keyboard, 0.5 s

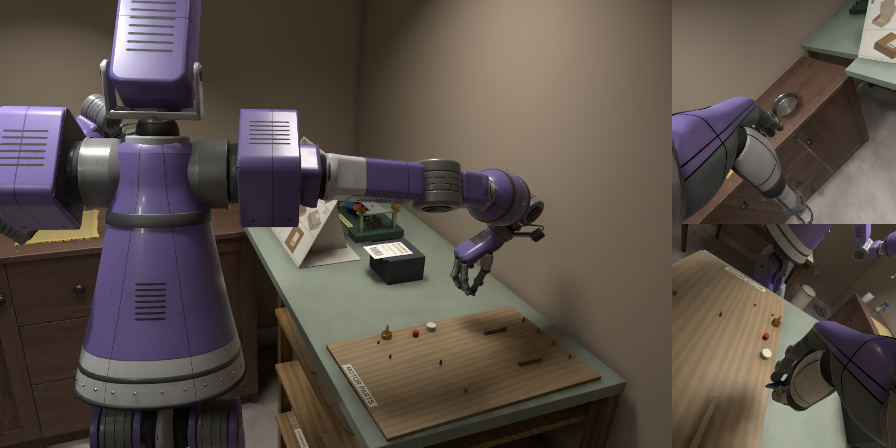R 335 623 1111, -1 100 0, -98 -1 -20, 4, tips 14 35 124, 25 54 125, 6 55 125, -10 43 56. L -516 480 1354, 0 100 -1, 11 -1 -99, 96, tips 15 12 123, 21 -106 124, 4 -106 125, -13 -107 122. Base. Camera 725, 2 39 92, 100 -4 0

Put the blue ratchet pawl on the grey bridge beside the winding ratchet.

R> d2 r1 w17 e6 x4 thumb 1 -1 0 index -1 -1 0
